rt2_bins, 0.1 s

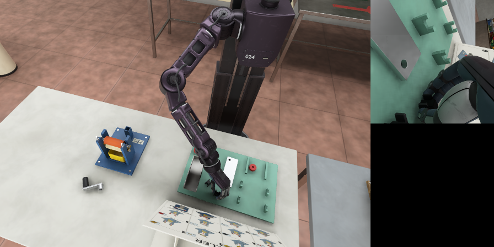R 585 -119 25, 41 -16 -90, 38 93 0, 13, tips 13 28 104, 18 53 105, 4 54 105, -11 49 102, -23 50 92. Base. Camera 891 -237 860, -60 -4 -80, -9 100 3

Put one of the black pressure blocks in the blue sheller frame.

0 128 128 128 128 128 128 255 128 129 128 128 127 128 128 128 128 128 128 128 128 128 128 128 128 128
